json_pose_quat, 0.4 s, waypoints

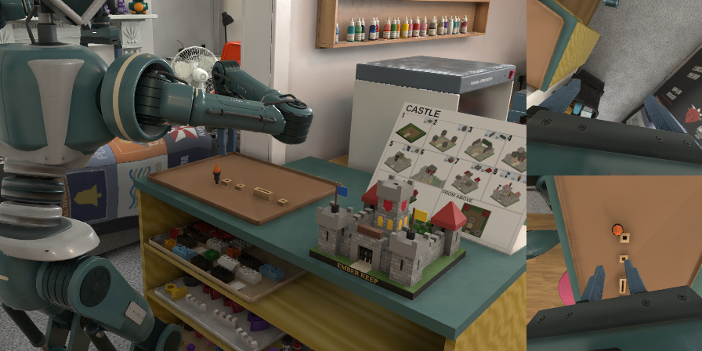R 398 -234 923, -1 -1 -100, 99 -14 -1, 34. L 478 233 1102, 0 0 -100, 0 100 0, 110. Base. Camera -820 -830 1322, 88 35 -33, 38 -93 2
{"right": {"position": [0.398, -0.234, 0.923], "rotation": [0.000, 0.754, 0.656, -0.006], "gripper": 0.034}, "left": {"position": [0.478, 0.233, 1.102], "rotation": [0.000, 0.000, 1.000, 0.000], "gripper": 0.110}, "base": [0.000, 0.000, 0.000]}

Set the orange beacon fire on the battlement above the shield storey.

{"right": {"position": [0.423, -0.192, 0.894], "rotation": [-0.001, 0.749, 0.663, -0.001]}}
